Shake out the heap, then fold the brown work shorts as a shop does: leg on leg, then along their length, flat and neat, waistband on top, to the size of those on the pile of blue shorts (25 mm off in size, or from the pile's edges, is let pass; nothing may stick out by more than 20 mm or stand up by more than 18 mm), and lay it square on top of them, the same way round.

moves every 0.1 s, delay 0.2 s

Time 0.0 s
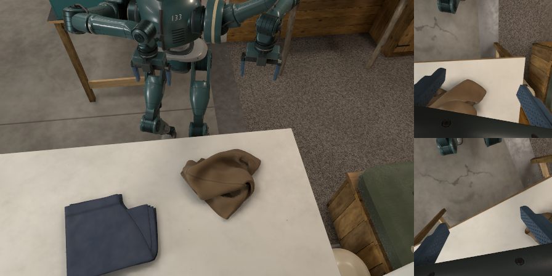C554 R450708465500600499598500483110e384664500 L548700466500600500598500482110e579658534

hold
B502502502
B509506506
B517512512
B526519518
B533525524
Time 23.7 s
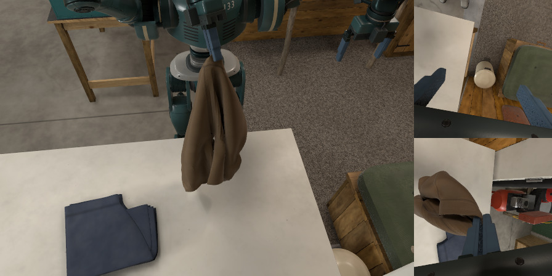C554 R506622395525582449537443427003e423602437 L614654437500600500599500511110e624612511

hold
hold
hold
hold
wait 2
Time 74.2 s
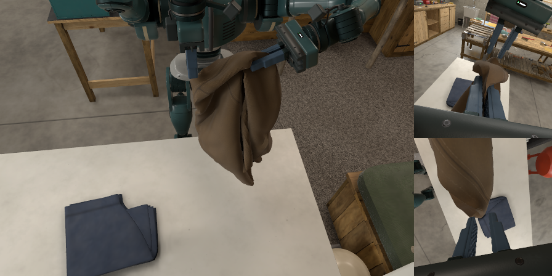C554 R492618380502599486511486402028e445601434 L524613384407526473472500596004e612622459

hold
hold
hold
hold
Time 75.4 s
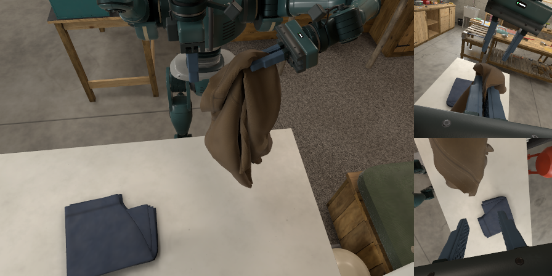C554 R492619380501599486511486402045e445601434 L524613384407526473472500596004e612622459

R468499506499500487500 L498490501
R477499506499499487507 L498491501e497492502
R489500507500501488500 L501493500500499500500e498493502
R498502508501503488500 L502494500e499496501
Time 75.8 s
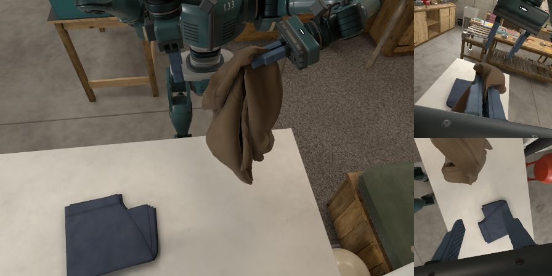C554 R482618382514598484509483402060e428603435 L524610384407526473472500596004e611621459

R500505507501503488500 L501494500
R499507507501503487500 L500494500500499501500
R499510507501503487500e473513506 L500494500
R500512507501503488503 L500494501500498500500
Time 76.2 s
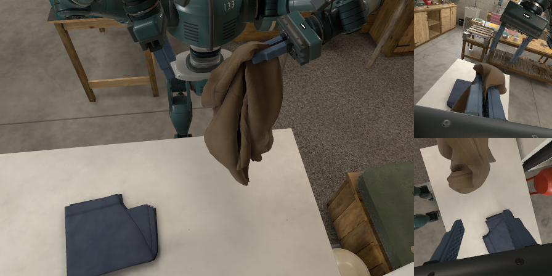C554 R480619384531593483503481402061e415607436 L524608384408527472472500596004e611619459

R501514506501504488500 L500494502
R501517506501504487500 L500494502
R500520506501503487500 L500495501500499501500
R500523506501503488500 L500495501
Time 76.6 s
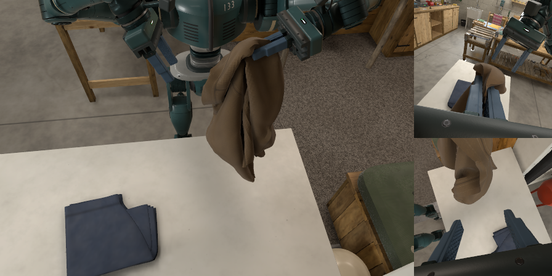C554 R480625387548586482495482402064e403614439 L524605384408526471469500595004e610618460

R500525506501503488500 L500495502500499500500
R500527506501503488503 L500495502500499500500
R500529506501503488500 L499496502500499500500
R501531505501503487500 L500496502500498500500
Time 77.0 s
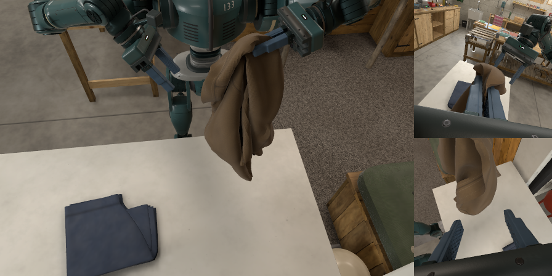C554 R480636390564574479486485402064e389627444 L524603385409526469468500595004e610616461

R501534505501504487500 L500496503
R500535505501504488500 L500497503
R500538504501503488500e484522517 L500497503500499501500
R500540504501503488500e486520517 L500497503
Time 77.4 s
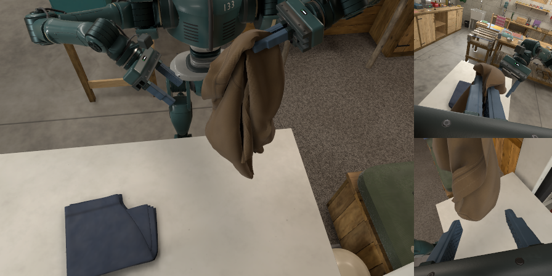C554 R480648392575562477479489403067e382636449 L524602385409526468466500594004e611615462

R500541504500503487503 L500497503500499500500
R500543503500504487500 L500498503499499500500
R500546502501504488500 L499499503499499500500
R500544502501503489500 L500499503500499500500
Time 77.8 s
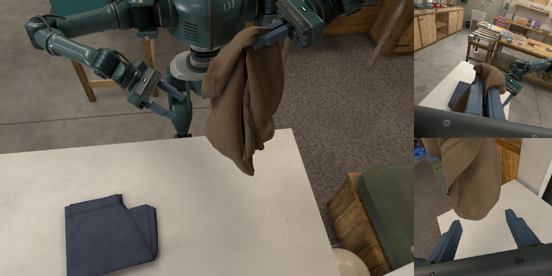C554 R481666394584548473473494404070e376646456 L524601387410526466465500594004e611615463

R500528501500502493500
L500499501
R500500501500500500500
hold
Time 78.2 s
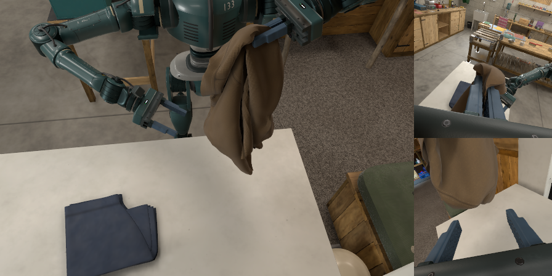C554 R481683396589534470468499405070e374655459 L524600388410526465464500593004e612614464

R500500500
hold
hold
hold
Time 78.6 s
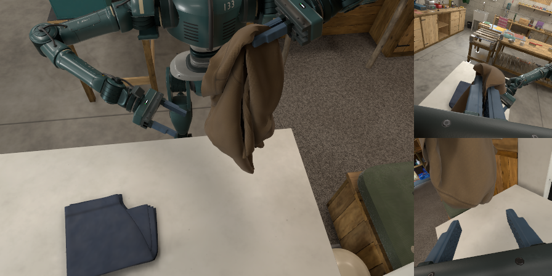C554 R481683396589534470468499405070e374655460 L523600388410526465464500593004e612614464

hold
hold
hold
hold
hold
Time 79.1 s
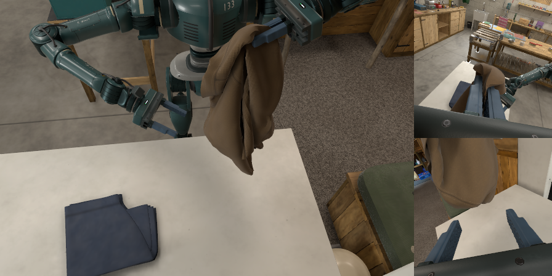C554 R481683396589534470468499405070e374655460 L523600388410526465464500593004e612614464

hold
hold
hold
hold
hold
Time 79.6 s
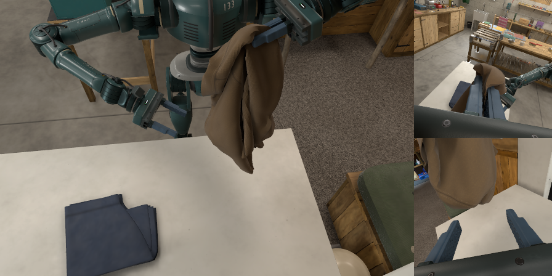C554 R481683396589534470468499405070e374655460 L523600388410526465464500593004e612614464

hold
hold
hold
hold
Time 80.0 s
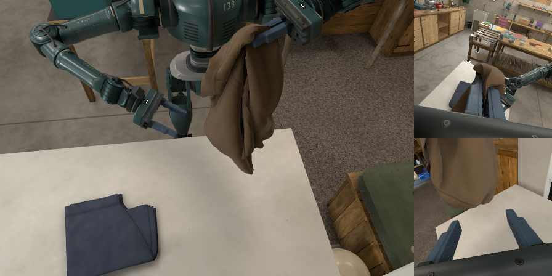C554 R481683396589534470468499405070e374655460 L523600388410526465464500593004e612614464

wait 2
R498488506500501500500
R496475511500502500500
R496470513500503500500
R496471512501503500500
R496471512501502500500
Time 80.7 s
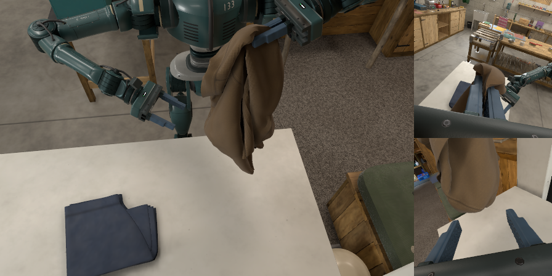C554 R479676399588534468466499406070e373653462 L523600388410526465464500593004e612614464

R496470512500502500500
R496471512500503500500
R496473512
R498484508500501500500
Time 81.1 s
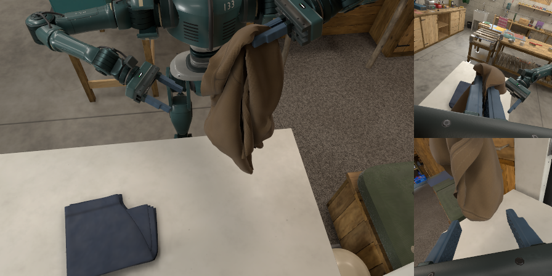C554 R478663404587535464462500408070e371650468 L523600388410526465464500593004e612614464

hold
hold
R500500499
hold
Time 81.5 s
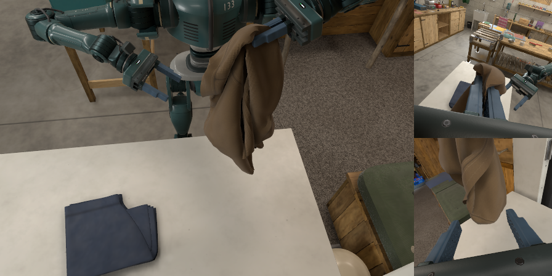C554 R477657406586535462460500408070e370649471 L524600388410526465464500593004e612614464

hold
hold
hold
hold
hold
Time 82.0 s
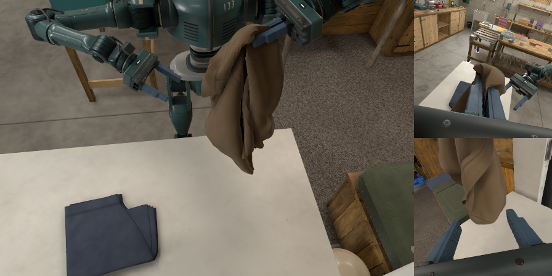C554 R477657406586534462460500408070e370649471 L523600388410526465464500593004e612614464

hold
hold
R501501498499501498497 L501499498500495501500
R503502496499502497494 L502499496500490501500
R504502495498502496500 L502498496500489500500
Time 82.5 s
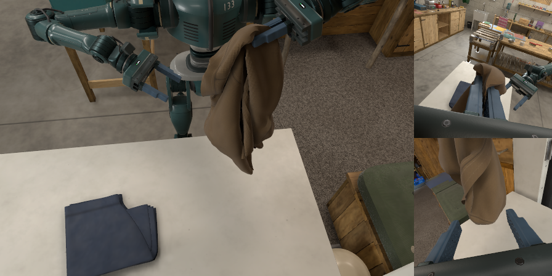C554 R477657406586534462460500408069e370649471 L524600388410526464463500593004e612614464

R504503495498501496497 L502498496500489500500
R503503495498501496500 L502498495500488500500
R503502495498502497497 L502498495499488500500
R504503495498502497500 L502498496499489500500
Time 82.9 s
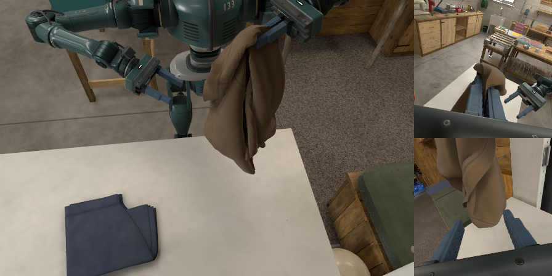C554 R479659404587528459458500409061e370650470 L524600386418526450448500585004e613610469

R504503495498502496497 L502499495500489500500
R503502494499502496500 L503499495500489500500
R503503495499501496497 L503498496500489500500
R503503495498502497500 L503498496500489500500
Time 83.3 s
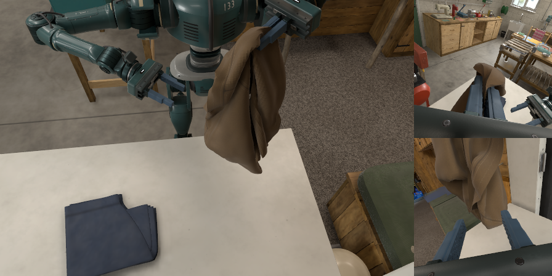C554 R481660401587521456455500411055e371650468 L525600383429526435432500574004e610602477

R503502494498502497496 L503498496500489500500
R503502494498502496500 L503498496500489500500e483481515
R503503495498502496500 L503498496499489500500e482482514
R504502496498501496500 L503498496499488500500e478480515
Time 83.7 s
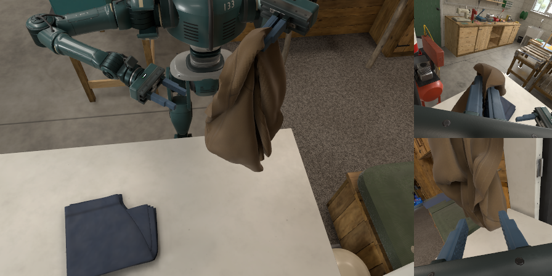C554 R482661399587516454453500412048e371651466 L526599382439526425423500563004e605595482

R504502495498501496494e502511495 L503498496500488500500e486487509
R503503495498502497500e502520495 L503498496500489500500e471479516
R504503495498502497500e503522496 L504498496500489501500e465476519
R503503496498503496500e504522496 L504496498499488501500e477485511
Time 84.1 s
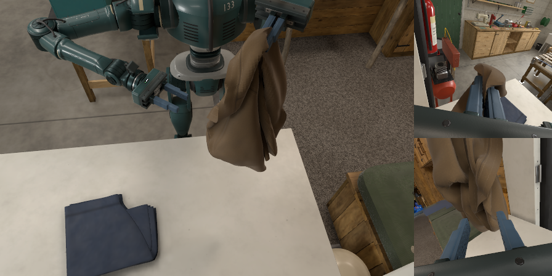C554 R484662397587509452452500412042e372653464 L527599380452526416413500550004e597588487

R503503496498503496494e504523497 L504498497500488500500e489494501
R504502494498503496500 L504498496500489500500e490496499
R503502494498502496500 L503498496499489501500e490497499
L501498498499493501500e493498500
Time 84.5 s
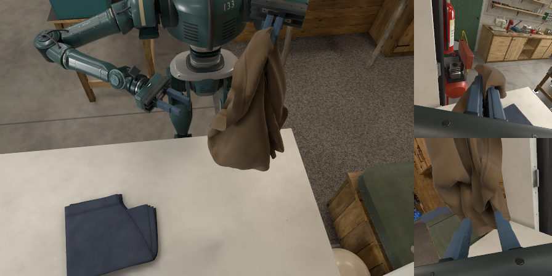C554 R485663395586503449449500414036e374662462 L529598378467527409406500534004e587581492

hold
hold
R501500500
hold
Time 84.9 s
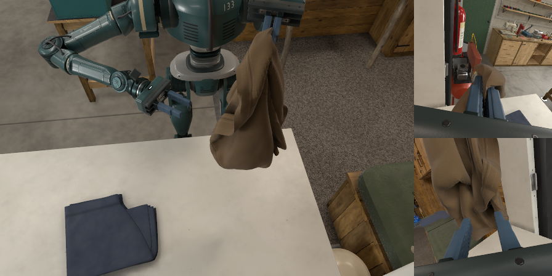C554 R486664393585500448448500415036e375668462 L529598377474526407404500526004e584580492

hold
L500499501
hold
hold
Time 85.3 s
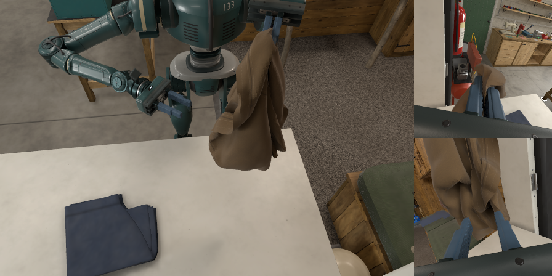C554 R486664393585500448448500415036e375668461 L529598377474526407404500526004e584580492

hold
hold
hold
hold
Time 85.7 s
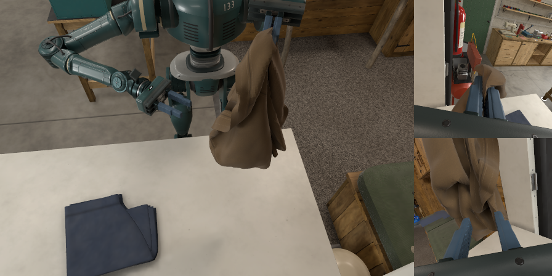C554 R486664393585500448448500415036e375668461 L529598377474526407404500526004e584580492

hold
hold
hold
hold
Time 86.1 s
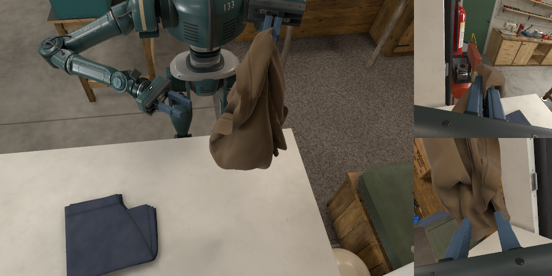C554 R486664393585500448448500415036e375668461 L529598377474526407404500526004e584580492

hold
hold
hold
hold
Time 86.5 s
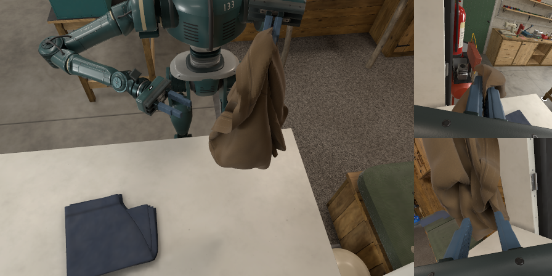C554 R486664393585500448448500415036e375668461 L529598377474526407404500526004e584580492

hold
hold
hold
hold
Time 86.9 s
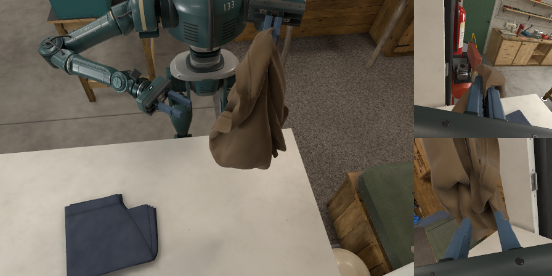C554 R486664393585500448448500415036e375668461 L529598377474526407404500526004e584580492

hold
hold
hold
hold
hold
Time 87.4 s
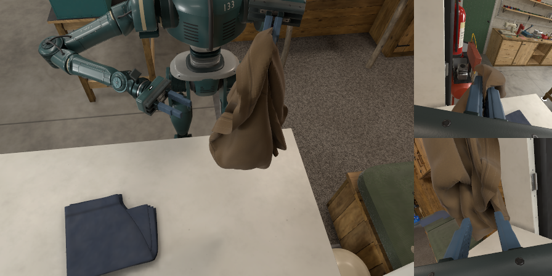C554 R486664393585500448448500415036e375668461 L529598377474526407404500526004e584580492

hold
hold
hold
hold
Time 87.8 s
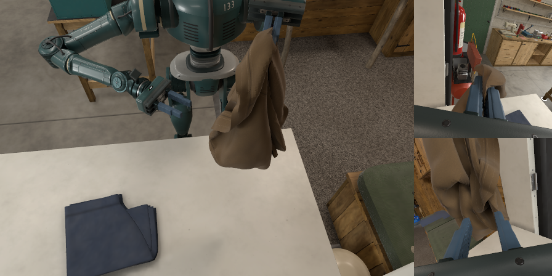C554 R486664393585500448448500415036e375668461 L529598377474526407404500526004e584580492

hold
hold
hold
hold
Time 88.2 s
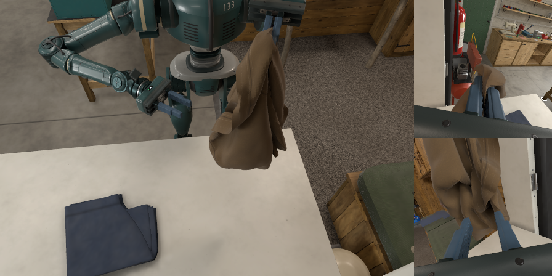C554 R486664393585500448448500415036e375668461 L529598377474526407404500526004e584580492

hold
hold
hold
hold
hold
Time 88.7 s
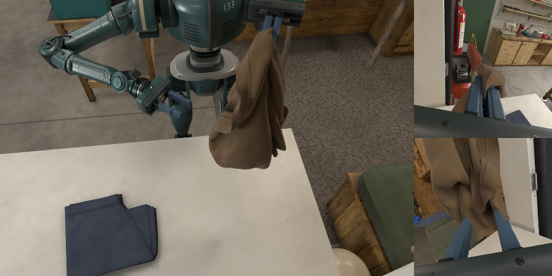C554 R486664393585500448448500415036e375668461 L529598377474526407404500526004e584580492

hold
R504501498503497497500
R508502494506493493497
R509501492506492492500
R508501492506492493500
R508502493507492493500
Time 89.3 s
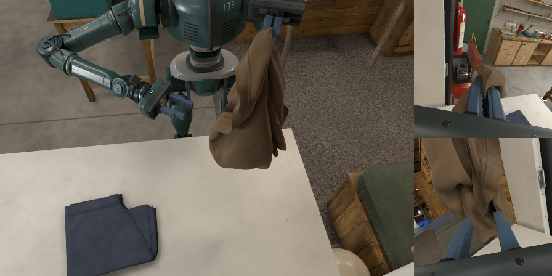C554 R488664391589496455456510411033e376663457 L529598377474526407404500526004e584580492

R508503494506492493500
R508503494506492493500
R508502493506492493497
R509501493506492493500
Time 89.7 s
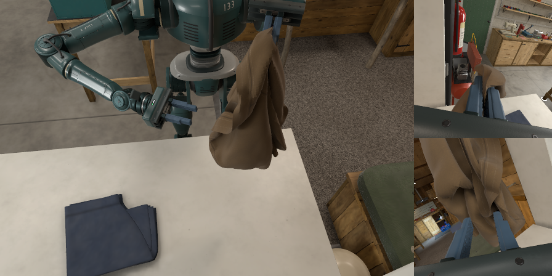C554 R492666388594490466469523408033e380658449 L529598377474526407404500526004e584580492

R509501494506492493500
R508501494506492493500
R507502493506492493497
R508501492506492492500
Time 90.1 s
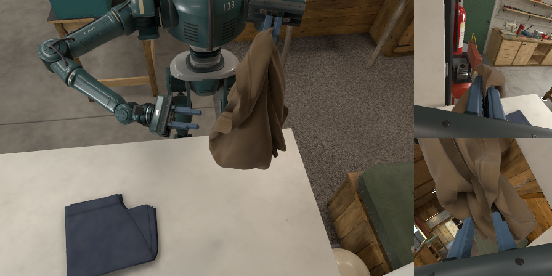C554 R496666386596483476482533407030e384658444 L529598377474526407404500526004e584580492

R508502493507492492500
R508502493507492493500
R507501493505492494500
R504500496503495496500
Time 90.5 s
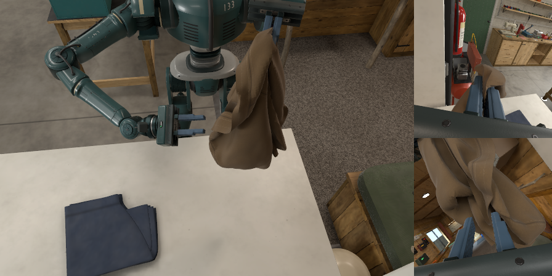C554 R499667383595474486498543410027e390659437 L529598377474526407404500526004e584580492

hold
hold
hold
hold
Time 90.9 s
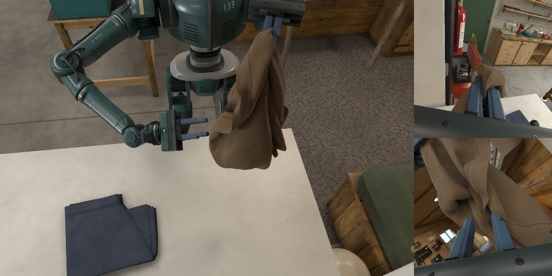C554 R501667381595470491506547412027e395661433 L529598377474526407404500526004e584580492

hold
R500500499
hold
hold
hold
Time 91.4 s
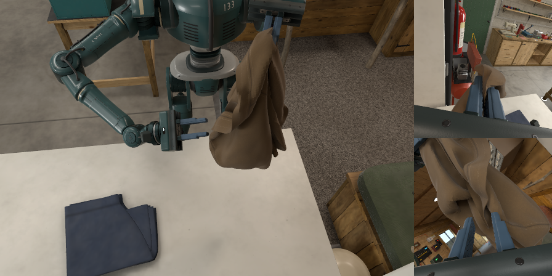C554 R500667381595470490506547412027e395661434 L529598377474526407404500526004e584580492

R504498502
R509497504
R510496504
R510496503
R510496502
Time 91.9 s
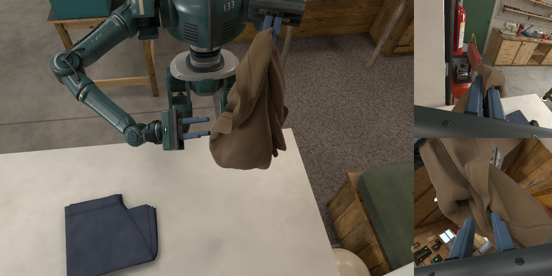C554 R502667382595470490506547412027e395661433 L529598377474526407404500526004e584580492

R510496501
R509497500
R509497499
R509497499
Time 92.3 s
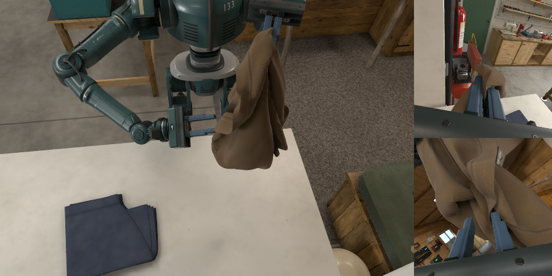C554 R507665382595470490506547412027e397661432 L529598377474526407404500526004e584580492

R508498499
R505499499
hold
hold
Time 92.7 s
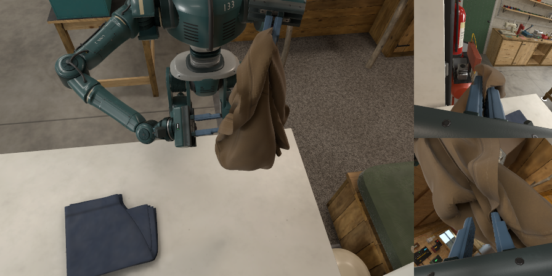C554 R511664382595470490506547412027e400661430 L529598377474526407404500526004e584580492

hold
hold
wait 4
R497502500501503502500
R494504500503507504500
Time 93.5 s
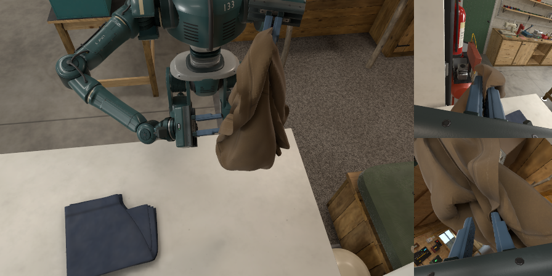C554 R511664382595470490506547412027e400661430 L529598377474526407404500526004e584580492

R492504501503509505500
R492505501503509505500
R492506500504509505500
R493504500503508504500
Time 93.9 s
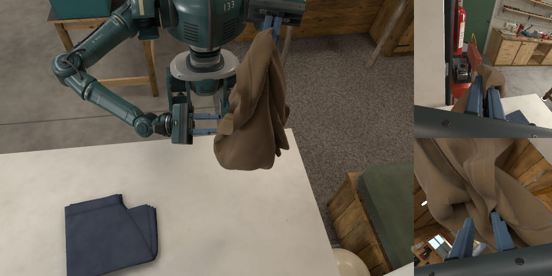C554 R508665382595476479494550413027e396661433 L529598377474526407404500526004e584580492

R495502500502505503500
hold
R500500500
hold
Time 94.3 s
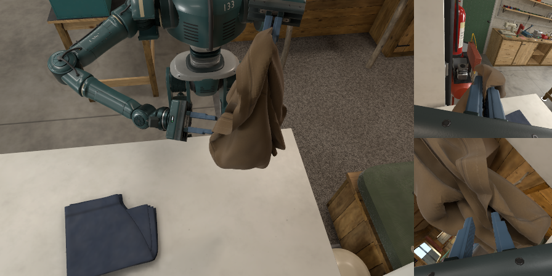C554 R506667382593482469483553417027e391663437 L529598377474526407404500526004e584580492

hold
hold
hold
hold
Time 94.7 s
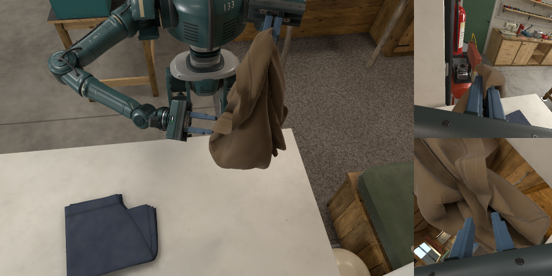C554 R506667382593482469483553417027e391663437 L529598377474526407404500526004e584580492

hold
hold
hold
hold
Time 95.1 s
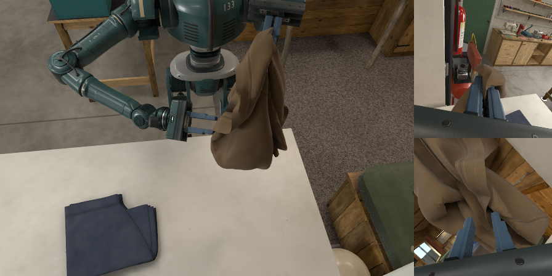C554 R506667382593482469483553417027e391663437 L529598377474526407404500526004e584580492

hold
hold
hold
hold
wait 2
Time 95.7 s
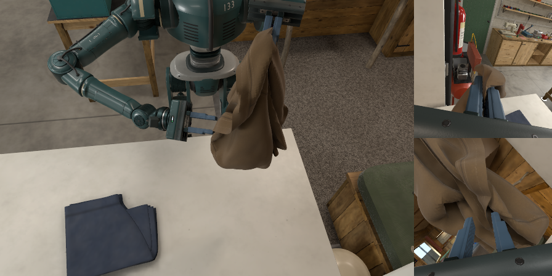C554 R506667382593482469483553417027e391663437 L529598377474526407404500526004e584580492

R503500501
R506501502
R507500502
R507499501
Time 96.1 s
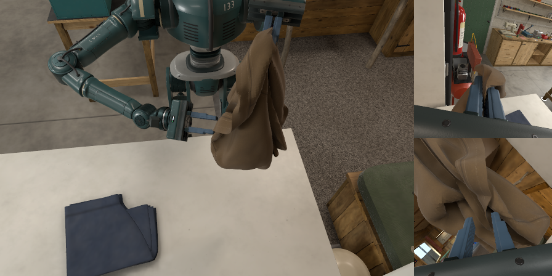C554 R507667382593482469483553417027e392664437 L529598377474526407404500526004e584580492

R508499500
R507499499
R508497498
R508497498
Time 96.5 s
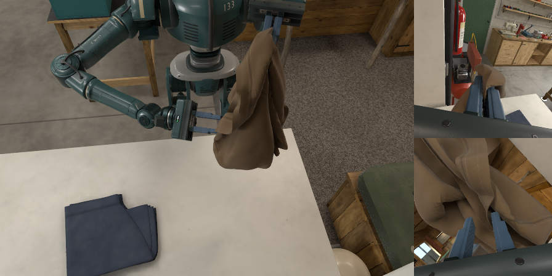C554 R510667382593482469483553417027e394665435 L529598377474526407404500526004e584580492

R504498498
R501500499
hold
hold
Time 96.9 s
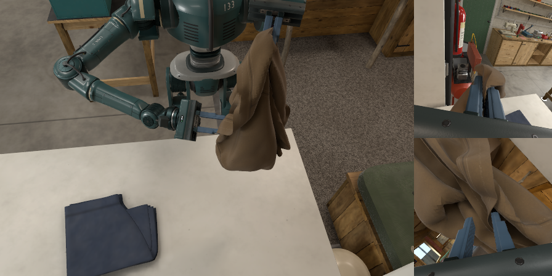C554 R512666381593482469483553417027e396666434 L529598377474526407404500526004e584580492

hold
hold
hold
hold
